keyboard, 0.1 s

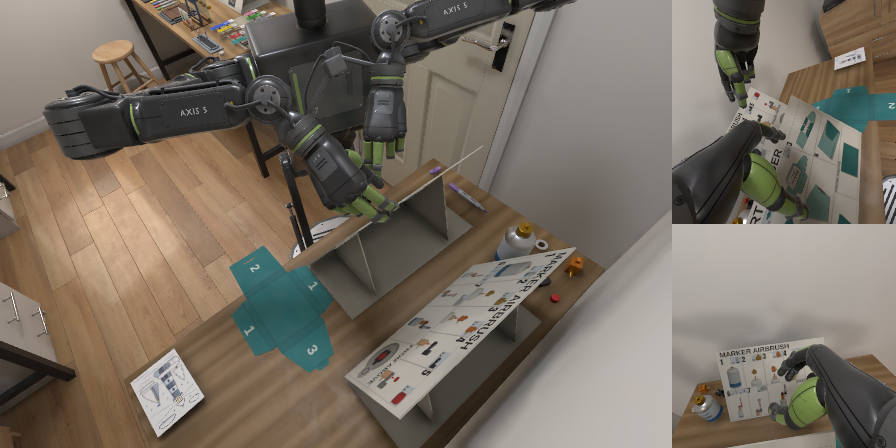R 34 443 382, 62 77 14, 23 0 -97, 40, tips 15 19 124, 24 74 125, 6 74 125, -10 40 66, -21 39 60. L 35 509 540, 1 100 1, 17 -1 99, 96, tips 15 10 123, 24 -101 126, 6 -105 125, -10 -40 66, -22 -39 60. Base. Camera 825, -7 80 60, 100 9 0

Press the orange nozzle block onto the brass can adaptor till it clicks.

R> x1 L> d18 r4 s7 q3 l1 x24 index 0 1 0 middle 0 1 0
